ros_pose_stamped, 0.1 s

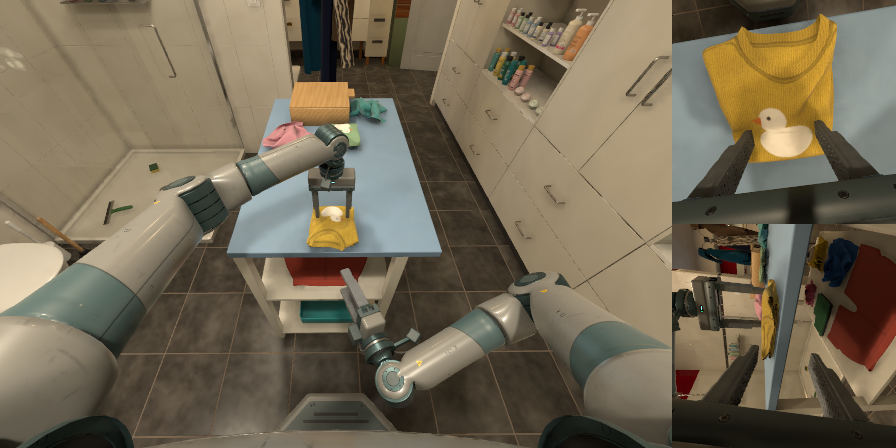R 454 -27 5, 92 35 -17, -18 0 -98, 70. L 692 10 22, 0 0 -100, 0 100 0, 84. Base. Head 0 50. Camera 133 -1 638, 64 0 -77, 0 -100 0
right_pose: {position: {x: 0.4543, y: -0.0272, z: 0.0046}, orientation: {x: -0.615, y: 0.453, z: -0.351, w: 0.542}}
right_gripper: {position: 0.0697}
left_pose: {position: {x: 0.6925, y: 0.0102, z: 0.0219}, orientation: {x: 0.000, y: 1.000, z: -0.002, w: 0.002}}
left_gripper: {position: 0.0842}
base: {forward: 0.0000, left: 0.0000, turn_left: 0.000}
head: {pan: 0.000, tilt: 0.872}

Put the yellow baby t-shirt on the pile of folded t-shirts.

right_pose: {position: {x: 0.4542, y: -0.0271, z: 0.0047}, orientation: {x: -0.615, y: 0.453, z: -0.351, w: 0.542}}
left_pose: {position: {x: 0.6736, y: 0.0108, z: 0.0198}, orientation: {x: 0.000, y: 1.000, z: -0.001, w: 0.000}}
base: {forward: -0.0001, left: 0.0000, turn_left: 0.000}
head: {pan: -0.002, tilt: 0.871}
